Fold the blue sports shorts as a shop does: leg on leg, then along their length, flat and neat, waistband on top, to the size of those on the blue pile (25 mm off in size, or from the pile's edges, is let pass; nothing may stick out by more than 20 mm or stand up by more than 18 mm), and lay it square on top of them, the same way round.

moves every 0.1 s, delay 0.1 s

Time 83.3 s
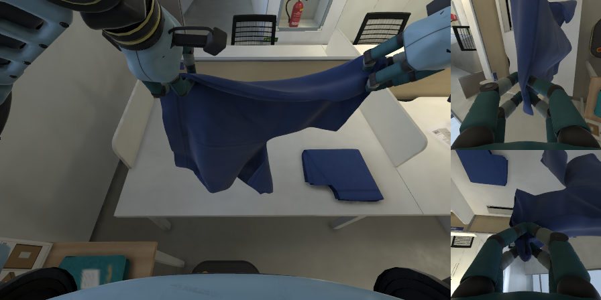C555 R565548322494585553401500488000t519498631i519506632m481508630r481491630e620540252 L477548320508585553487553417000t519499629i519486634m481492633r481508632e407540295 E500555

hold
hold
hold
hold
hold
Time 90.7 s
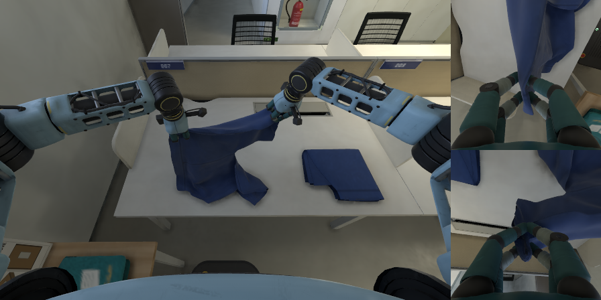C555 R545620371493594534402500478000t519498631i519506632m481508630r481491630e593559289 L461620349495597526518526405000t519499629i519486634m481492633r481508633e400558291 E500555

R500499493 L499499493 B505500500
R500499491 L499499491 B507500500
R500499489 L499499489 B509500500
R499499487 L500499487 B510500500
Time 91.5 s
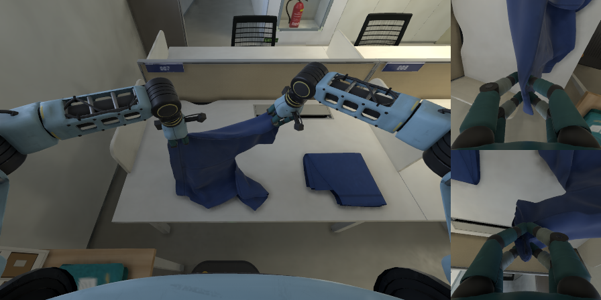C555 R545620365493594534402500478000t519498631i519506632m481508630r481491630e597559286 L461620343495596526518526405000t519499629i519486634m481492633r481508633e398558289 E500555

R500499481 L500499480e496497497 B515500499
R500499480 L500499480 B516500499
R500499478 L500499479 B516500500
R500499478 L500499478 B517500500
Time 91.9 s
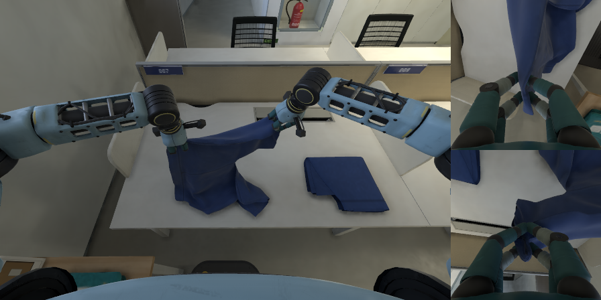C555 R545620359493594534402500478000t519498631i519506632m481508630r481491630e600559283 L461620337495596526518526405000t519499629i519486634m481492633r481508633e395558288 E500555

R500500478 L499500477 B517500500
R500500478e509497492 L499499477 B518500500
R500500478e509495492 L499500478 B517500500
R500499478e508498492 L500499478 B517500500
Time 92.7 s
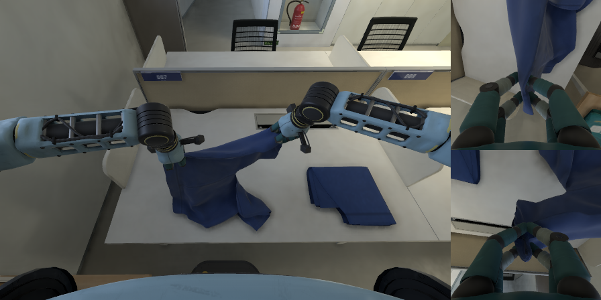C555 R545620345493594534402500478000t519498631i519506632m481508630r481491630e607558277 L460620323495596526518526405000t519499629i519486634m481492633r481508633e391558284 E500555

R500500481 L500499481 B514500500
R500499482 L500499482 B513500499
R500499485 L500499484 B512500499
R500499486 L500500486 B510500500
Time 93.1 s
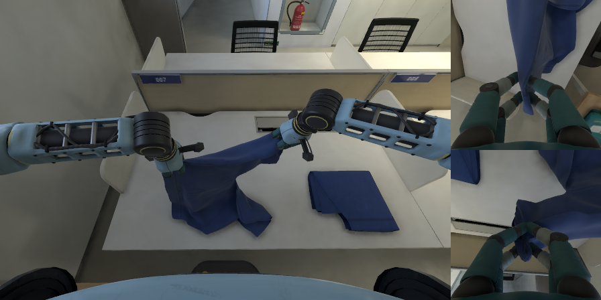C555 R545620339493594534402500478000t519498631i519506632m481508630r481491630e609558274 L460620317495596526518526405000t519499629i519486634m481492633r481508633e389558283 E500555

R500499487 L500499487 B509500500
R499499488 L499499489 B508500500
R499499490 L499499490 B506500500
R499500493 L499499493 B504500500
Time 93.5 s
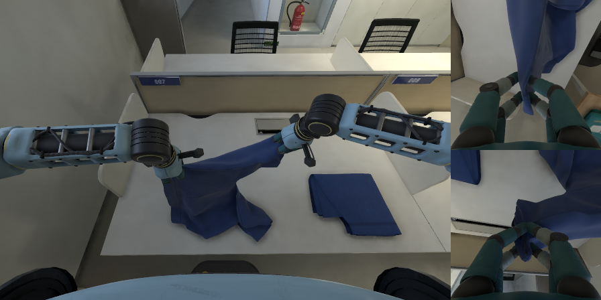C555 R545620335493594534402500478000t519498631i519506632m481508630r481491630e611558272 L460620313495596526518526405000t519499629i519486634m481492633r481508633e389559282 E500555

R500500495 L500499495 B503500500
L500499496
hold
hold
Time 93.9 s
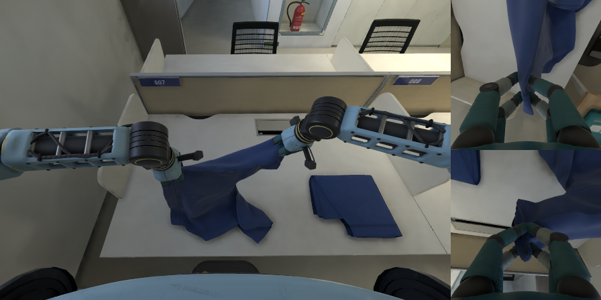C555 R545620333493594534402500478000t519498631i519506632m481508630r481491630e611558271 L460620312495597526518526405000t519499629i519486634m481492633r481508633e388559281 E500555

hold
hold
hold
hold
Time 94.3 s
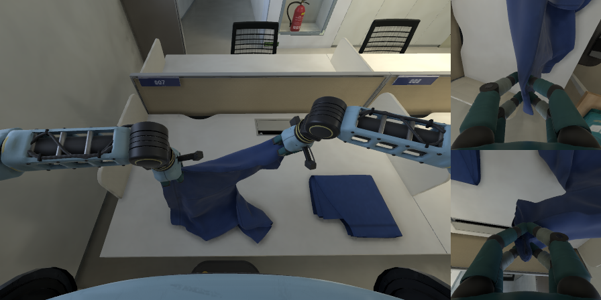C555 R545620334493594533402500478000t519498631i519506632m481508630r481491630e611558272 L460620312495597526518526405000t519499629i519486634m481492633r481508633e388559281 E500555

R499500500 L500501500
R497506505 L497506506
R495512512 L495513512
R494518517 L493518517499500500500
R493520520 L492520520t500475482
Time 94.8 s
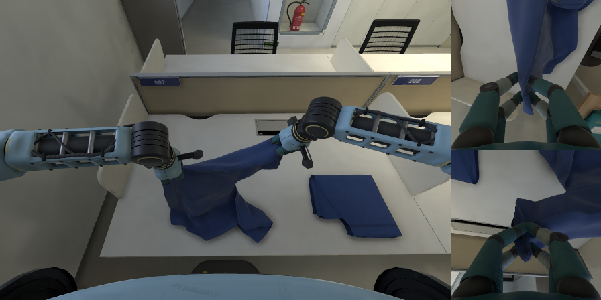C555 R544623336493594533402500478000t519498631i519506632m481508630r481491630e610559273 L459623314495597526518526405000t519499629i519486634m481492633r481508633e388559282 E500555

R493520520500500500500 L492521520
R493520520 L492520520
R493520519500500500500 L492520519500500499500
R493520519500500500500 L493520519499500499500
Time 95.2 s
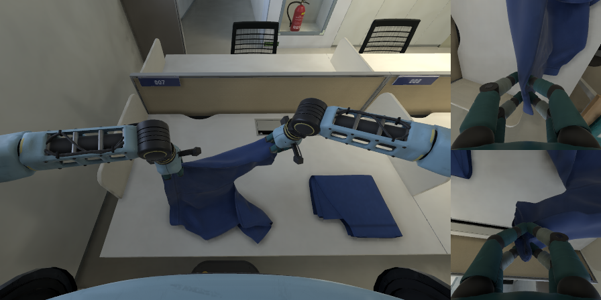C555 R542630343493594533402500478000t519498631i519506632m481508630r481491630e606562278 L457630321495597524518525405000t519499629i519486634m481492633r481508633e389562281 E500555

R493521519 L493520520
R493521520500500499500 L493520520
R493520520 L492520520
R493520519500500500500 L492520520500500500500
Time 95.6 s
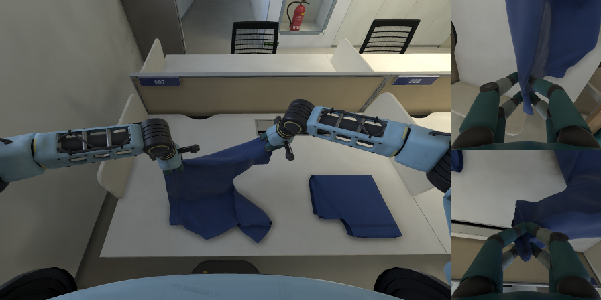C555 R540637350493595532402500478000t519498631i519506632m481508630r481491630e600565282 L455637328496597523518523404000t519499629i519486634m481492633r481508633e391564282 E500555

R493520519500500500500 L492520520
R493520519 L493520519499500500500e509504507
R493520520 L493520520
R493520520500500500500 L493520520
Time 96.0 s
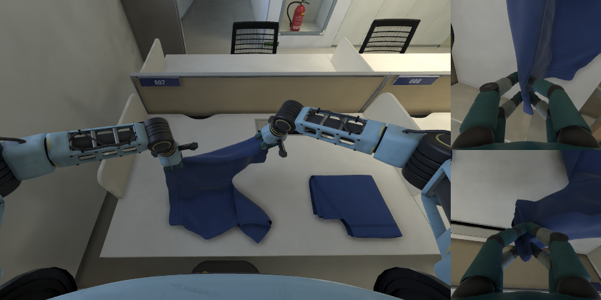C555 R537644357493595531402500478000t519498631i519506632m481508630r481491630e593569286 L453644335495597522518522404000t519499629i519486634m481492633r481508633e393566283 E500555

R493520520 L493520520500500499500
R493520520 L493520520
R493520519 L492520519
R494520519500500500500 L493520519500500500500
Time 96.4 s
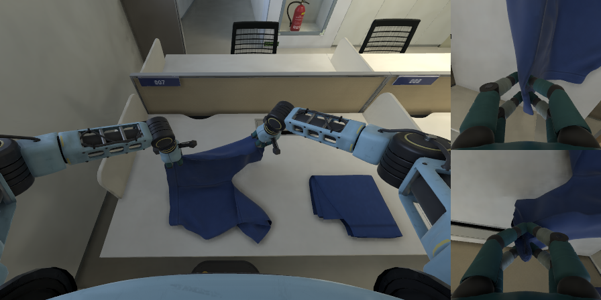C555 R535651364493595530402500478000t519498631i519506632m481508630r481491630e585572290 L450651342496598521518522404000t519499629i519486634m481492633r481508633e396568285 E500555

R494520520 L493520520
R494519519 L494519519499500500500
R495513513 L495513513
L497506506
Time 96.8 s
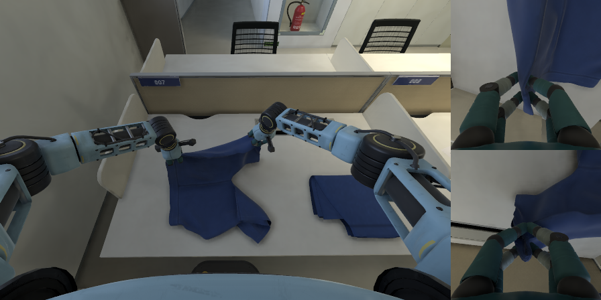C555 R533658371493595529403499478000t519498631i519506632m481508630r481491630e575576292 L448658349496598520518520404000t519499629i519486634m481492633r481508632e401572287 E500555

hold
hold
hold
R501499499
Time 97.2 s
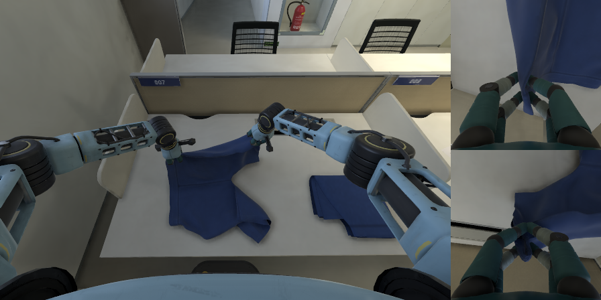C555 R532659372493595530402500478000t519498631i519506632m481508630r481491630e571577293 L448659350496598520518521404000t519499629i519486634m481492633r481508632e402573288 E500555

hold
hold
hold
hold
R501499497 L500499497 B501500500
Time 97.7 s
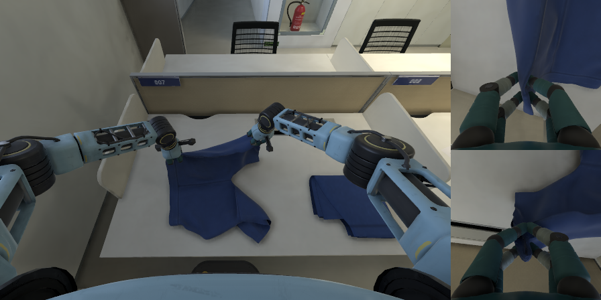C555 R533659372493595530402500478000t519498631i519506632m481508630r481491630e571577293 L448659350496598520518521404000t519499629i519486634m481492633r481508632e402573288 E500555

R501499495 L500499496 B503500500
R500499494 L500499494 B504500500
R500500492 L500499493 B506500500
R500499490 L501499490 B508500500
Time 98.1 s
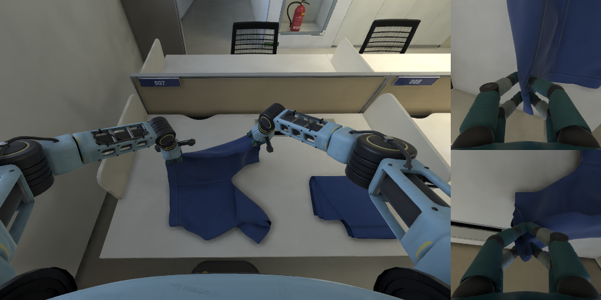C555 R533659371493595530402500478000t519498631i519506632m481508630r481491630e572577293 L448659349496598520518521404000t519499629i519486634m481492633r481508632e402573287 E500555

R500499487e509497499 L501499488 B510500500
R501499486 L501500486 B511500500
R501499484 L500500484 B512500500
R501499482 L500499482 B513500500
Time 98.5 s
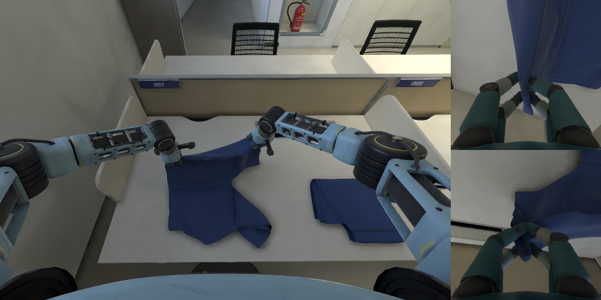C555 R532659367493595530402500478000t519498631i519506632m481508630r481491630e576577291 L448659346496598520518521404000t519499629i519486634m481492633r481508632e400573286 E500555

R500499480 L500499481 B515500500
R500499479 L500499480e492497495 B516500500
R500500479 L500499479e492497495 B516500500
R501500479 L500499479e491496494 B516500500
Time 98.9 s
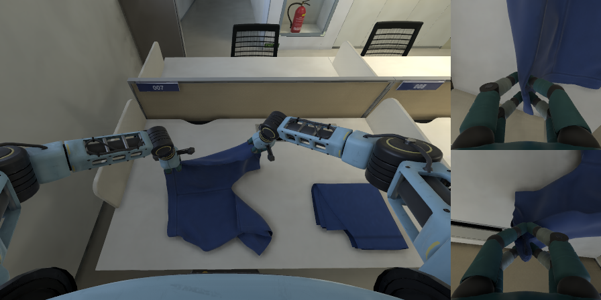C555 R532659361493595531402500478000t519498631i519506632m481508630r481491630e581576290 L448659340496598521518521404000t519499629i519486634m481492633r481508632e397572284 E500555

R501499478 L500499478 B517500500
R500499477 L500499477 B518500500
R500500477 L500500478 B517500500
R500500478 L500500478 B517500500
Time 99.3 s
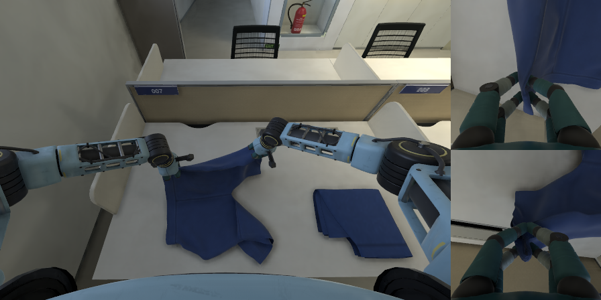C555 R532659354493595531402500478000t519498631i519506632m481508630r481491630e586576287 L448659333496598521518521404000t519499629i519486634m481492633r481508632e394571281 E500555

R500499478 L500500479 B516500500
R501499479 L500499479 B516500500
R500499481 L500499480 B514500500
R501499482 L501499481 B513500500
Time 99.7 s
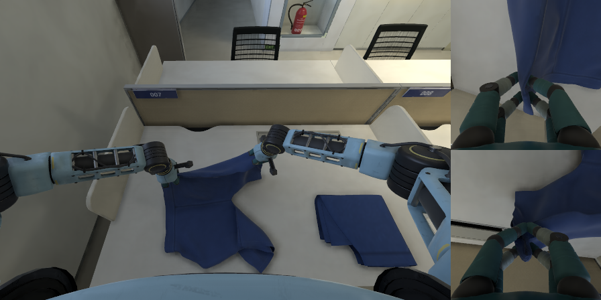C555 R532659348493595530402500478000t519498631i519506632m481508630r481491630e590576285 L447659326496598521518521404000t519499629i519486634m481492633r481508633e391571278 E500555

R500499483 L500499483 B512500500
R500499484 L500499485 B511500500
R500500487 L500500487 B510500500
R500500489 L500500489 B508500500
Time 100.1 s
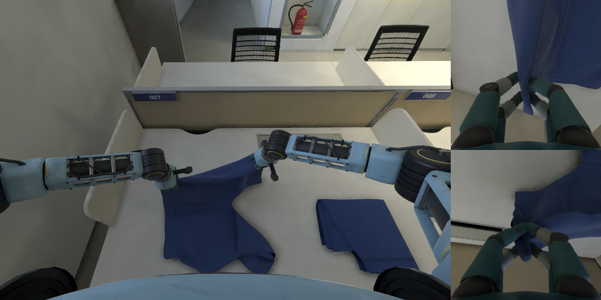C555 R532659342493595530402500478000t519498631i519506632m481508630r481491630e592576283 L447659321496598520518521404000t519499629i519486634m481492633r481508633e389572277 E500555

R501500491 L500500490 B506500500
R501499492 L500499492 B504500500
B503500500
hold
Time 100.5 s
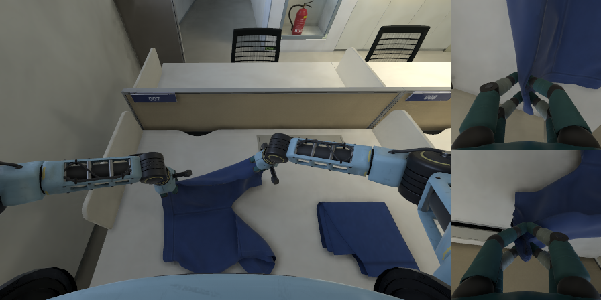C555 R532659340493595530402500478000t519498631i519506632m481508630r481491630e594576282 L447659318496598520518521404000t519499629i519486634m481492633r481508633e388572276 E500555

hold
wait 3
R500498499
hold
Re501502500 Le499502500
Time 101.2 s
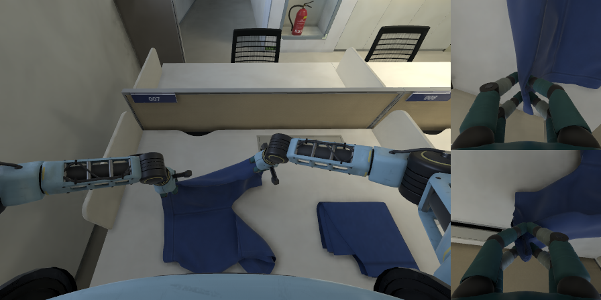C555 R532659340493595530402500478000t519498631i519506632m481508630r481491630e594576283 L447659318496598520518521404000t519499629i519486634m481492633r481508633e388572276 E500555

Re502505500 Le498505500
Re503507500 L500498499e497507499
Re504508501 Le497508499
Re504509501 Le496509499
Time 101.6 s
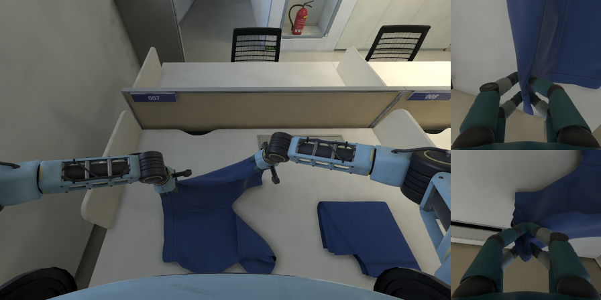C555 R532657340493595530403500478000t519498631i519506632m481508630r481491630e595575283 L447657318496598520518521404000t519499629i519486634m481492633r481508633e387571276 E500555

R501499499e505511501 Le496511499
Re505513500 Le496513499
Re505514500 Le496515499
Re505515501 Le496515498
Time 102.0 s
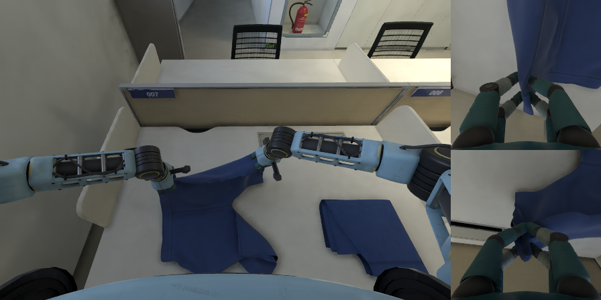C555 R532651340493595530402500478000t519498631i519506632m481508630r481491630e596572283 L447651318496598520518521404000t519499629i519486634m481492633r481508633e386568275 E500555

Re505515501 Le496516499
Re504516501 Le496517499
Re504517501 Le496517499
R500499499e504517501 Le496518499
